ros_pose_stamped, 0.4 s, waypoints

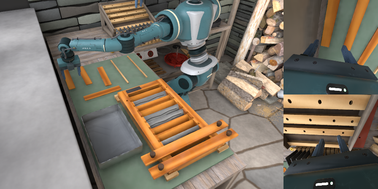R 612 -57 1034, 17 1 -99, 0 -100 -1, 42. L 269 769 890, 20 -1 -98, -25 -97 -4, 75. Base. Camera -689 1092 1544, 56 -51 -66, -67 -74 0
right_pose: {position: {x: 0.6123, y: -0.0571, z: 1.0344}, orientation: {x: -0.996, y: 0.000, z: -0.085, w: 0.003}}
right_gripper: {position: 0.0424}
left_pose: {position: {x: 0.2693, y: 0.7686, z: 0.8899}, orientation: {x: -0.987, y: 0.129, z: -0.099, w: 0.006}}
left_gripper: {position: 0.0751}
base: {forward: 0.0000, left: 0.0000, turn_left: 0.000}

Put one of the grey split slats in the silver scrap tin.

right_pose: {position: {x: 0.6121, y: -0.0570, z: 1.0346}, orientation: {x: -0.996, y: 0.000, z: -0.085, w: 0.003}}
left_pose: {position: {x: 0.3536, y: 0.7497, z: 0.8456}, orientation: {x: -0.987, y: 0.131, z: -0.098, w: 0.004}}
left_gripper: {position: 0.0831}
